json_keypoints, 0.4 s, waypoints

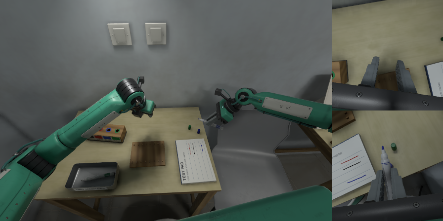R 551 -317 851, 15 55 -82, 92 -39 -9, 13. L 601 -20 921, 35 -20 -91, -50 -87 0, 30. Base. Head -11 46. Camera 134 -18 1417, 68 -14 -72, -20 -98 0
{"right": {"points": [533.1, -383.3, 949.7, 536.3, -311.0, 852.6, 566.7, -323.7, 849.7]}, "left": {"points": [558.4, 4.0, 1030.6, 588.0, -41.7, 920.7, 613.2, 1.9, 920.9]}, "base": [0.0, 0.0, 0.000], "head": [-0.201, 0.800]}

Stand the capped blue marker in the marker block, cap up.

{"right": {"points": [583.5, -427.7, 938.5, 593.6, -335.6, 861.6, 613.2, -340.7, 860.7]}, "left": {"points": [543.9, -88.1, 1001.1, 564.9, -137.6, 890.8, 596.5, -98.3, 890.8]}, "base": [-0.1, -0.1, 0.000]}
